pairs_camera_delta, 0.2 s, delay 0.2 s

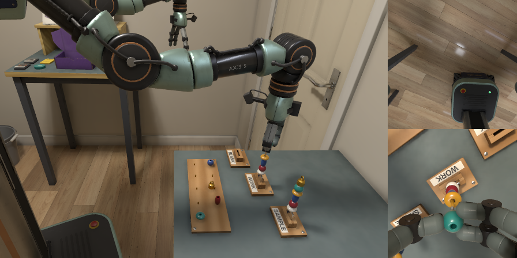R 188 44 646, -5 85 53, 43 -46 78, 9, tips 0 -15 129, 12 11 130, -12 10 131. L -66 -372 1161, -5 85 52, 46 48 -74, 126, tips 0 75 145, 12 -74 147, -12 -74 147. Base. Camera 502, 4 -85 -52

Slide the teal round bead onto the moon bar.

R: position x=-3 y=+7 z=+5 rotation rx=+0.0 ry=+0.0 rz=+0.1 grip=-9 thumb thumb_x=+0 thumb_y=+5 thumb_z=-2 index index_x=+0 index_y=-3 index_z=-1 middle middle_x=+0 middle_y=-4 middle_z=-2 | L: position x=+0 y=+0 z=+0 | base forward=+0 left=+0 turn_left=+0.0
